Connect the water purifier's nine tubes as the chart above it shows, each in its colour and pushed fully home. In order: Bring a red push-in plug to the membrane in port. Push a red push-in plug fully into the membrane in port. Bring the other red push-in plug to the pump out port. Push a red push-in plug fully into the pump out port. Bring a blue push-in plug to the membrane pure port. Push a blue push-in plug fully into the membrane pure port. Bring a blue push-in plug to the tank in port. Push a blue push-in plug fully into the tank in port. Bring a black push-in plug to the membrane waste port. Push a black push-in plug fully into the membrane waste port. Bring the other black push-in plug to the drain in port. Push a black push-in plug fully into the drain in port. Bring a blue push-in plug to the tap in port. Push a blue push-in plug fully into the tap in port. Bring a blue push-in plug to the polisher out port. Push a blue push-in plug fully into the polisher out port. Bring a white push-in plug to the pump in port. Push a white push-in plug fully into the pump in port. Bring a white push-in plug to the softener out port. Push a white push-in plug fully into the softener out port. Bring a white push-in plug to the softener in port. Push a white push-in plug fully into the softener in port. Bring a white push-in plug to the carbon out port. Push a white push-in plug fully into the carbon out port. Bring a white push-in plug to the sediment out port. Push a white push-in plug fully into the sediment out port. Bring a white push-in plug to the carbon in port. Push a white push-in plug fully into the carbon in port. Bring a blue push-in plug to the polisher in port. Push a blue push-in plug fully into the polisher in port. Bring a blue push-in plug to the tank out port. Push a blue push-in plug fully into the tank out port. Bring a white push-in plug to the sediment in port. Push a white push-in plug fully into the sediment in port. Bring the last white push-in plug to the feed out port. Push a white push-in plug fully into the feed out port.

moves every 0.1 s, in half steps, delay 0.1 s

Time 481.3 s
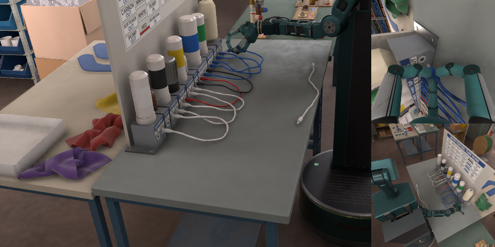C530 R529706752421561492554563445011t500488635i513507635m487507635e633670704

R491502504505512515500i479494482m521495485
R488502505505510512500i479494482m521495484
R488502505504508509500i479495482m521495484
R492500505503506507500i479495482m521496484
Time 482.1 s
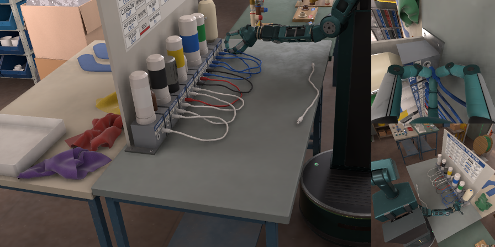C530 R526706754414551503540572443011t500488635i513507635m487507635e632670703

R495500501i478494482m522495484
R495500501i478494481m522495483
R495500501t500504498i478494481m522495483
Ri478494482m522495484
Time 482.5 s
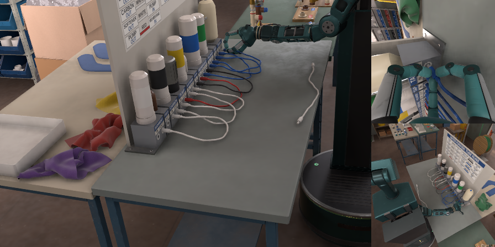C530 R525706754414551503540572443011t500488635i513507635m487507635e631669703

Ri478494480m522495483
Ri477494480m522495483
Ri478494481m522495484
R497500501i478494481m522495484
R493500503499500497500i478494481m522495483
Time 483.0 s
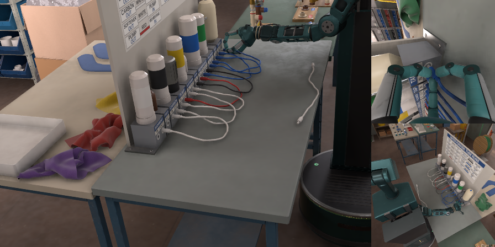C530 R524706754414551503540572443011t500488635i513507635m487507635e630669704

R489498503498502496500i478494481m522495484
R489498503498502496500i477494480m522495483
Ri477494480m522495483
Ri478494481m522495484
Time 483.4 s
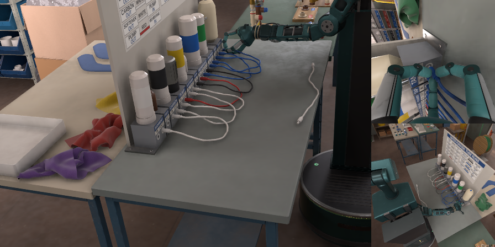C530 R523706754415552503541571442011t500488635i513507635m487507635e629669704

R496500502i477494481m522495484
Rt500503499i482495486m516494488
Rt500501500i493498496m507499497
R497500501t500499500i501500500m500500501
Rt500498500m499501500
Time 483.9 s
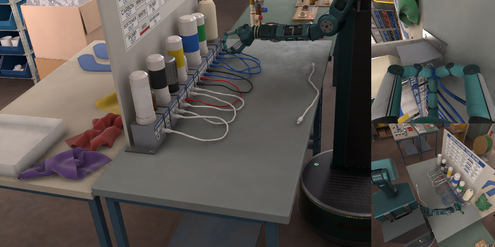C530 R523706754415552503542570442011t500488635i513507635m487507635e629669704

Rt500497500i502501500m498501500
Rt500497500i502501500m498501500
Rt500496500i503502500m497502500
hold
R500500500t500496501i501501500m499500500
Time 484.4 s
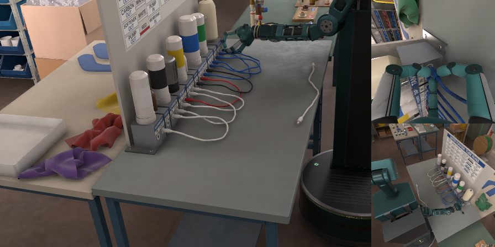C530 R523706755415553503542570442017t500486634i516509635m485509636e629669704

R504500498501500505500i499500500
R509500496503500511500t500497501
R513502494505502512500t500497501
R515502495505502512500i500500501
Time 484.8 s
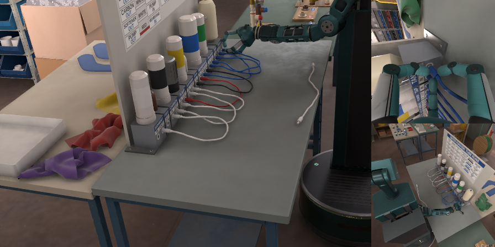C530 R524705754413549503539572443020t500482635i516509635m484509636e630669703

R509502496505502508500t500499501i501501501m499501501
hold
hold
R500500500
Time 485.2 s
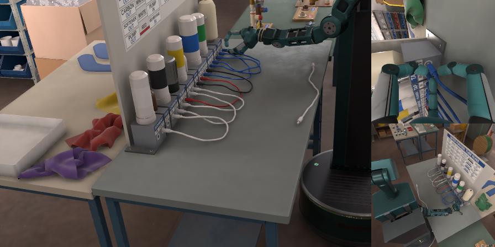C530 R526705754410544506534576445022t500480636i517510636m484509636e632670702

hold
hold
Rm499501500
Rt500502500i499499500m501499500
Rt500505500i496498500m504498500
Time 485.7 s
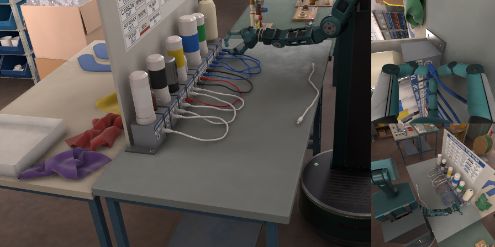C530 R526705754410544506534576445023t500480636i517510636m483510636e632670702

hold
Rt500504500i496498500m504498500
Rt500504500i496498500m504498500
Rt500504500i496498500m504498500
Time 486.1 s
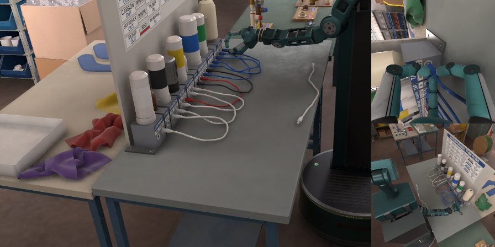C530 R526705754410544506534576445014t500485636i513508636m487508636e632670702

Rt500504500i496498500m504498500
Rt500503497i494497496m506497496
Rt500509493i486492489m514492489
Rt500511491i482490485m518490485
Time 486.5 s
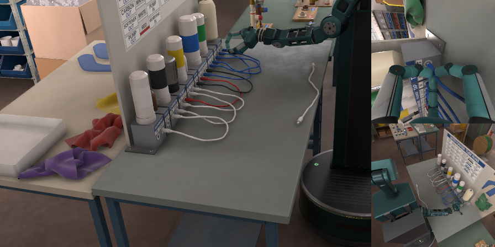C530 R526705754410544506534576445007t500490635i511506637m489506637e632670702

Rt500508495i486492489m514492489
Rt500503499i490494493m510494493
Ri489494492m511494492
Rt500503499i488493491m512493491
hold
R492500502t500504498i487492490m513492490
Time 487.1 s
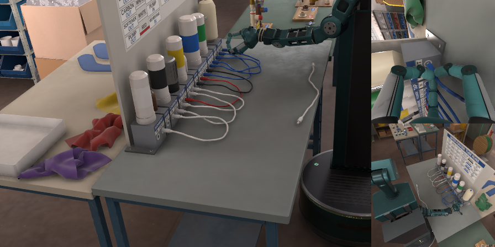C530 R526705754410544506534576445003t500494632i510506636m490506636e632670702

R489500503
R484498504
R478498506t500503499m513493491
R474498508i487493491
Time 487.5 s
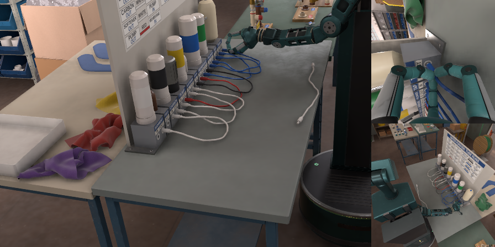C530 R526706754411544506534576445003t500494632i510506636m490506636e631670703

R472498509
Rt500504499i486492490m513492490
R480500507t500504499i486492490m514492490
Rt500505498i485491489m515491489
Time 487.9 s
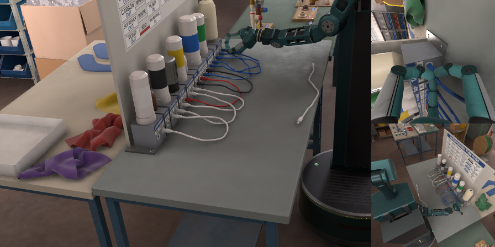C530 R524706754410544506534576445003t500494632i510506636m490506636e630669704

hold
Ri485491488
hold
R481498505
R497494498499498502500t500501500i489494492m511494492
R516488489497498501500t500494503i498499497m502499497
R537472480492502502500t500488504i505503500m495503500
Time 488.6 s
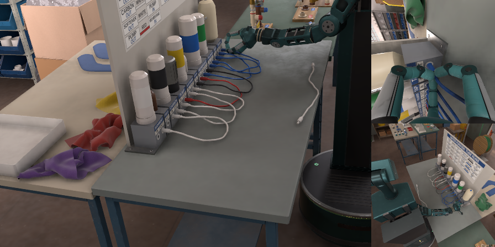C530 R525705754410544506534576445003t500494632i510506636m490506636e630669703

R555450474486508503500t500488504i506504500m493504500
R549440473476514509500i506504500m493504501
R525448478467518513500i503502500m496502501
R506460482462518512500
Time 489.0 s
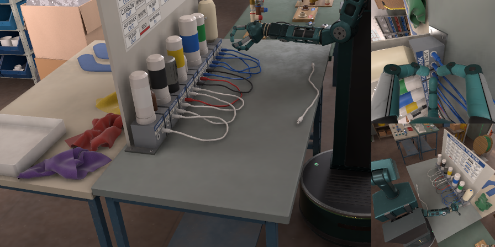C530 R533697749410542506529571435019t500482636i516509636m485509636e641674695

R499472490466516510500
R501482491475510506500
R506486490478508506500
R506486490480508507500
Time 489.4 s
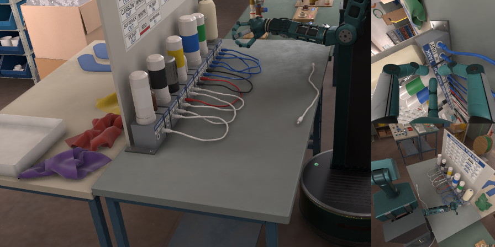C530 R533690747407537507516554418022t500481637i517510636m484509636e645676691

R503488490481508505500
R500490493481508505500
R501488487467512508500
R506484478451518513500
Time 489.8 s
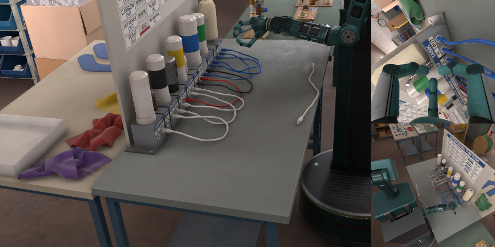C530 R534687745406534507509542410022t500481637i517510636m484509636e646676689

R510482471440522515500
R511486469438524514500
R512492468436524513500
R512494468436524513500
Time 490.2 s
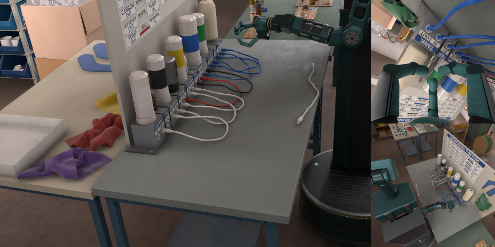C530 R536684739404527509491502400022t500481637i517510636m484509636e648677686

R515498467438526514500
R517500464438526514500
R518502462436526513500
R520502463437526512500
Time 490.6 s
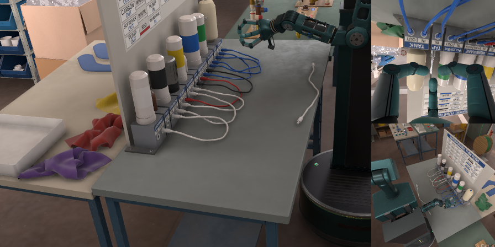C530 R539683732404522516476456414022t500481637i517510636m484509636e650677684

R521506461439526513500
R520508458439526513500
R521508457437528512500
R521508457437528512500
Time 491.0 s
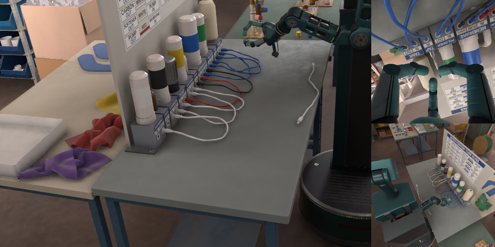C530 R544684724406522525468421449022t500481637i517510636m484509636e653677682

R522512455437528512500
R523514453438528510500
R524516456438528507500
R526516457437528504500
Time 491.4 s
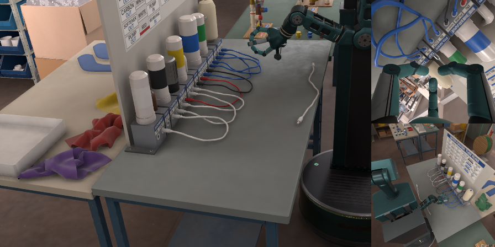C530 R549687715410528534469405497022t500481637i517510636m484509636e655677681

R528518456438528503500
R531520456438528498500
R533520457438528495500
R533518457437528493500
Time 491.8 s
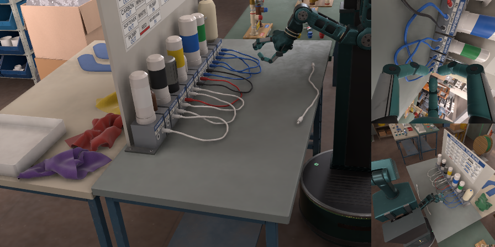C530 R555691705417543536476414545022t500481637i517510636m484509636e658678681

R537518454437528488500
R541518455439528485500
R545516455439528482500
R550512455438526479500
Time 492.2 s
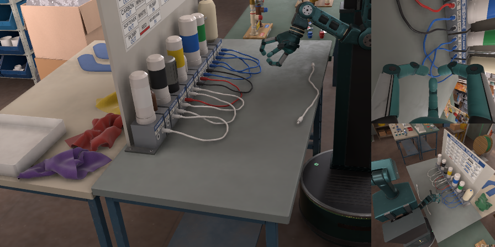C530 R563696695428564528484446583022t500481637i517510636m484509636e660678680

R553508455439526478500
R558508453440526476500
R563506453441524474500
R564504454442524472500
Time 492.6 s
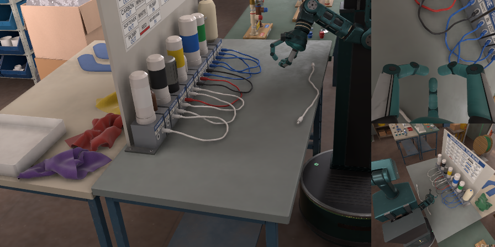C530 R575698684444583507498490599022t500481637i517510636m484509636e663677679

R569502455442524472500
R573502455443524471500
R573504455443524471500
R573508455445524472500
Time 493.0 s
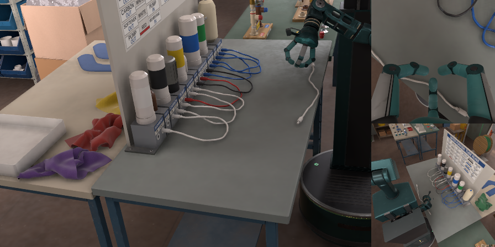C530 R588699675459589482515526595022t500481637i517510636m484509636e671677675

R564508459452522476500
R550506467463516480500
R528504480478510489500
hold
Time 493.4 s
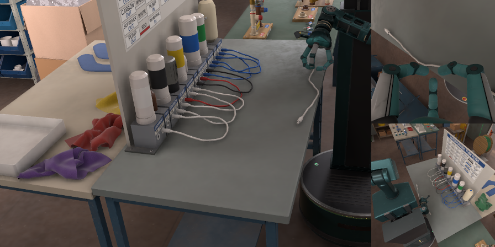C530 R604700664471583452538556574022t500481637i517510636m484509636e679674665

hold
hold
hold
R502500501 B504500500
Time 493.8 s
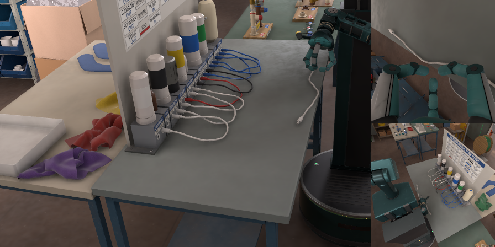C530 R605700663471582450541558571022t500481637i517510636m484509636e680673664

B514500499
B528500498
R497502493 B541500497
R496502491501500498500 B551500496
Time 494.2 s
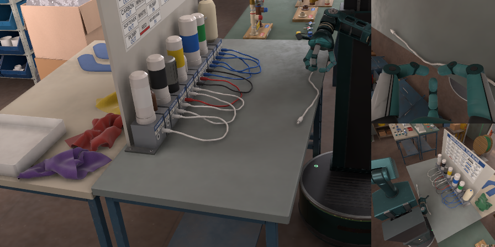C530 R604700659471581450540558571022t500481637i517510636m484509636e678673658

B558500495
B563500495
B564500495
B563500495
